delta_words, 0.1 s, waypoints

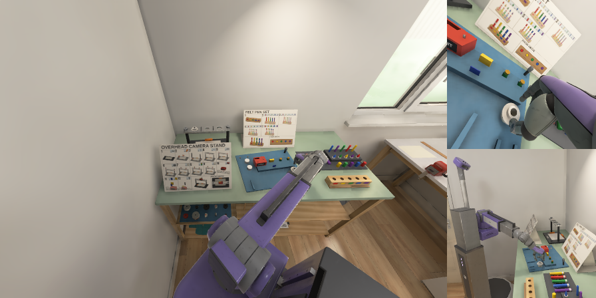R 487 780 654, 0 100 0, 1 0 100, 21, tips 16 19 122, 15 75 123, 6 36 87, -8 32 78, -18 32 70. Base. Head -49 44. Camera 1668, 0 69 73, 100 0 0

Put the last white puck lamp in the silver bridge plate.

R down 11 tipaway 0 close 5t500503500i500498500m500500500r500500499l500500501 B500500500
